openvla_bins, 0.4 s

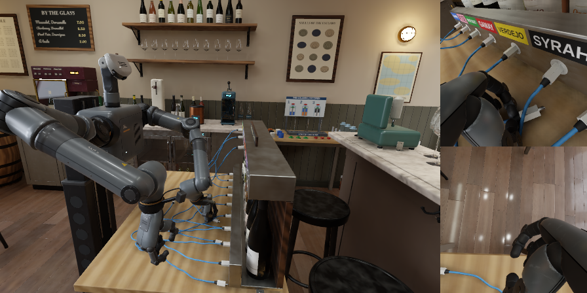R -144 283 654, 36 64 68, -47 75 -46, 11, tips 17 27 107, 26 66 109, 6 43 75, -13 41 67. L -42 348 1086, 16 98 11, -39 16 -90, 0, tips 17 -37 106, 25 -53 107, 6 -45 63, -14 -43 56. Base. Camera 636, 2 -96 -28

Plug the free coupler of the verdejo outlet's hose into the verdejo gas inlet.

128 128 128 128 128 128 31 128 128 128 128 128 128 128 128 128 128 128 128 96 96 148 128 127 128 0 128 128 128 128 128 128 128 128 128 128 128 128 128 128 128
